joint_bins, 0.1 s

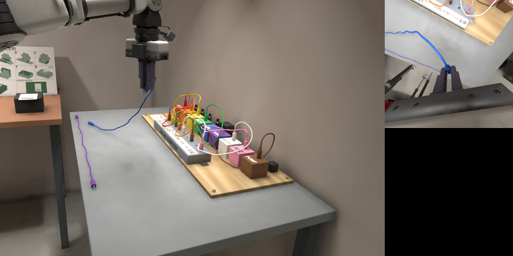R joints 48 111 -78 94 -68 99 -10, 740 27 269, 0 1 -100, 87 -49 0, 11. Torso joints 625. Base. Camera 839 -816 443, 4 94 -33, 100 -2 6

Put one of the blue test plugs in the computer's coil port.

126 128 129 129 126 118 142 1 128 128 128 128
